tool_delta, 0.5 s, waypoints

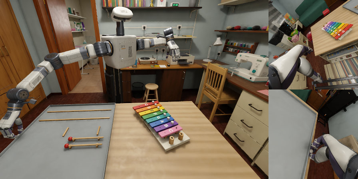R -648 518 480, 0 100 0, -13 0 -99, 9, tips 15 33 125, 24 60 126, 7 54 126, -10 41 66, -22 39 59. L 300 224 1013, 0 100 0, -26 0 96, 96, tips 15 12 123, 21 -106 124, 4 -106 125, -13 -107 122, -28 -104 102. Base. Camera 533, 0 45 89, 100 1 0

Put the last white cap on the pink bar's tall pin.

R508499451500500500491t501506499i499496499m499499498r500500496l501500497 L500500500 B500500500
